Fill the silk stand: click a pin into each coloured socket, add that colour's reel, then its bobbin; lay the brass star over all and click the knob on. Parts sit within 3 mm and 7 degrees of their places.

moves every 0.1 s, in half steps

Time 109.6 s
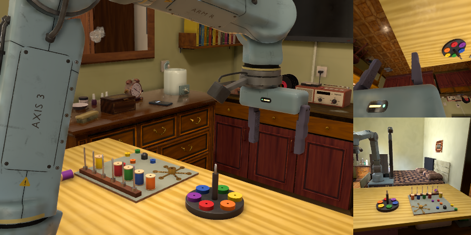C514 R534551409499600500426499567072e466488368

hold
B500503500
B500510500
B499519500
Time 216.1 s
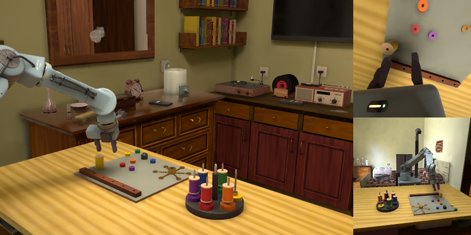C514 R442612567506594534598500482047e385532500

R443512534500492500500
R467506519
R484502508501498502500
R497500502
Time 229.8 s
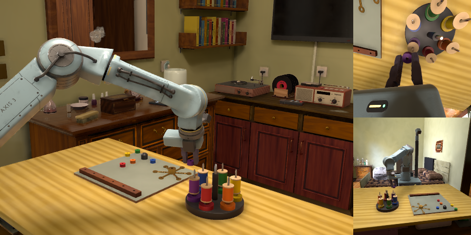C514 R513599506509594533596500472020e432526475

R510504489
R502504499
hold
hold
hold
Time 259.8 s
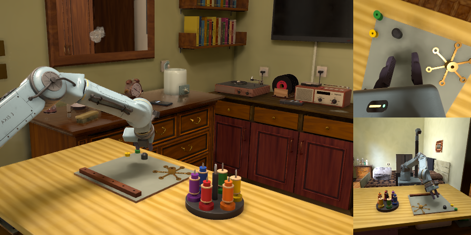C514 R473615583510580559598501481037e411547502

R431526585505494497500
R432524584503494498500
R443520570503496498500
R454516554504498500500
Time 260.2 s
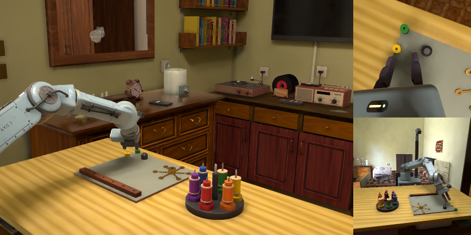C514 R461620598510579561599500484037e405558508

R474508531
R490504514
R498500504
hold
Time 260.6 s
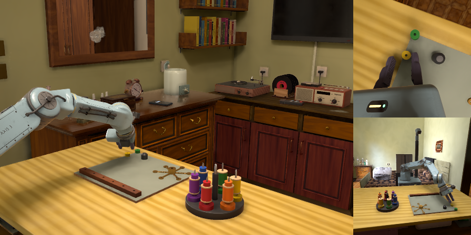C514 R456621604510578562599500485037e404562509

hold
hold
R497524507500498500493
R494544513
R495538510
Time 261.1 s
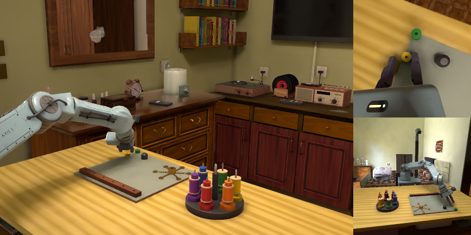C514 R455625605509578562599500486034e404566510

R495514503
hold
hold
hold
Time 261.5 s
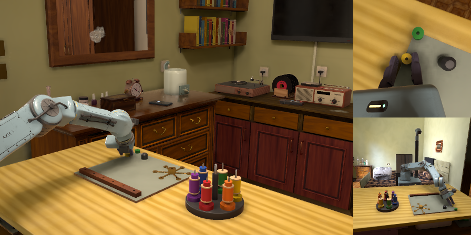C514 R454628606509578562599500486030e404567510

R498498501500500500488
hold
R500500500
hold
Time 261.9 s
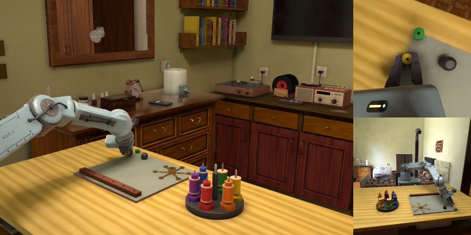C514 R454628606509578562599500486020e404567510

R500500500500500500495
hold
hold
hold
R500488500
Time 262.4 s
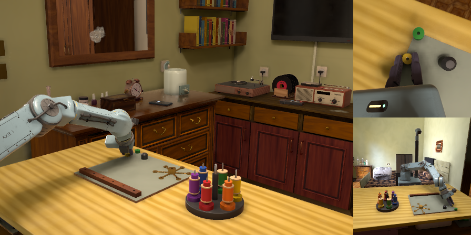C514 R454628606509578562599500486020e404567510

R502474496
R518464479
R538464459
R557468440500502500500
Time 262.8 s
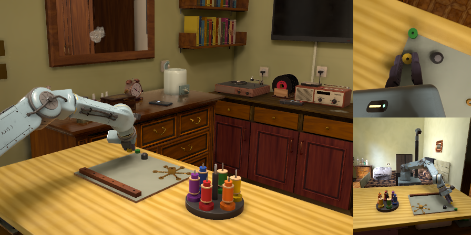C514 R458621602509578562599500486020e405560508

R567472426
R571476421498502501500e531450471
R571480421498502501500
R569480422500502500500
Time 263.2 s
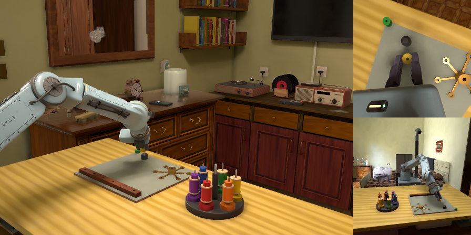C514 R473616586510578562599500484020e412548502

R571480419500502500500
R571480421
R571480421498502501500
R571478421
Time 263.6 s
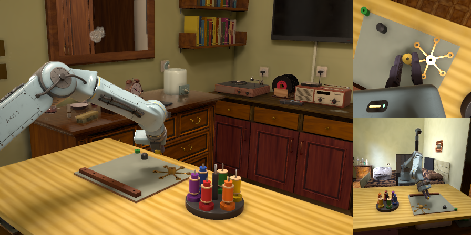C514 R488611569511578562599500483020e421541494

R570480420500502500500
R570480420500502500500
R569480422500502500500
R570480424
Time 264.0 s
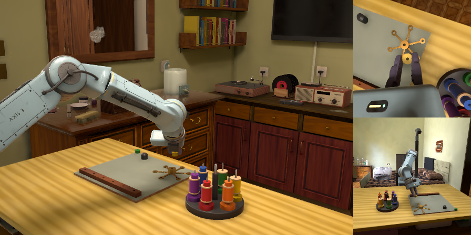C514 R503607551512578562598500482020e431537485

R569480422500502500500e539498465
R569478422
R569480422498502501500
R569480422
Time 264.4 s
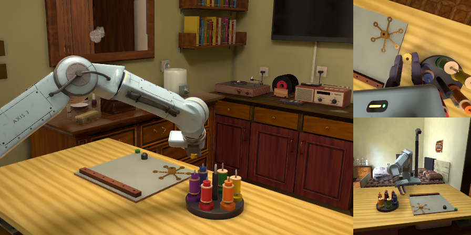C514 R518602535512578562598500481020e440536477

R569480422500502500500
R569482422
R569484422500502500500
R556494436500502500500
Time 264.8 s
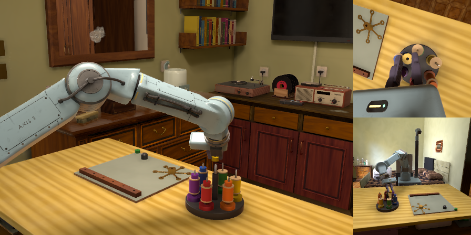C514 R533598518513578561598500480020e450539467

R542500451
R525504472
R510506489
R502504499
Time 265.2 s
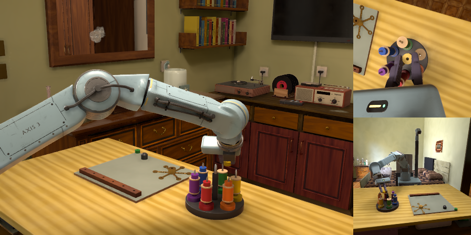C514 R540599511513578561598500479020e455542462

hold
hold
hold
R524506497501500502500
R543512494503500501500
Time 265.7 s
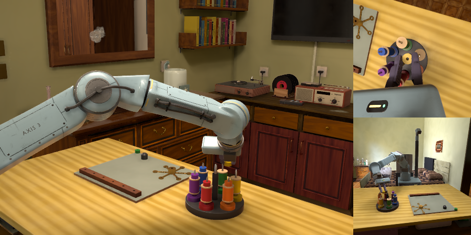C514 R541599511513578561598500479020e457545462

R536522493503500501500
R511522498
R500528500
R500534500
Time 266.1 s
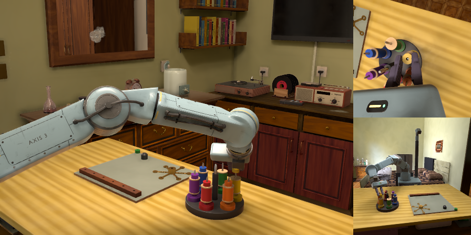C514 R546603510513577562598501479020e461551460

R500528500
R500516500
hold
hold
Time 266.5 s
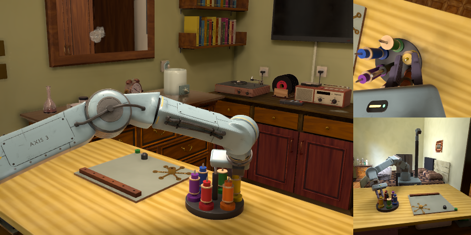C514 R546608510513577563598501479020e462553460

R500504500500500500511
hold
hold
hold
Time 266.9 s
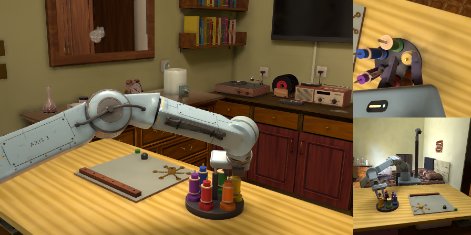C514 R546608510513577563598501479031e462553460

hold
hold
hold
R502490499
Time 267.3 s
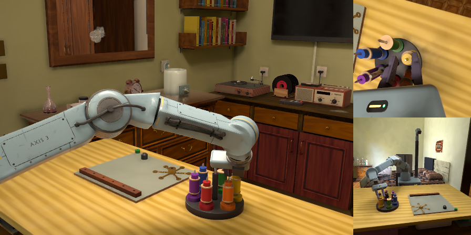C514 R546608510513577563598501479031e462553460

R504480500
R504462500
R503450501
R500442500
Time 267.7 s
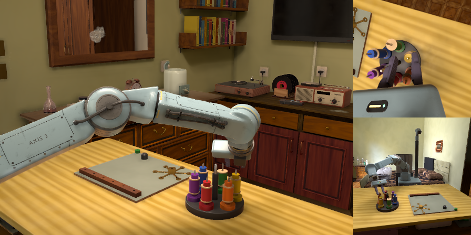C514 R547599509513577563598500479031e462551459

R500446500
R500466500
R500488500
hold
hold
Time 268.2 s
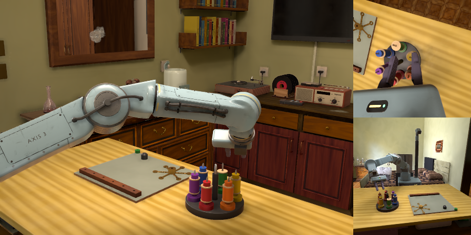C514 R547593509513577562598501479031e461549458

B500501500
B500508500
B500521500
B499536500
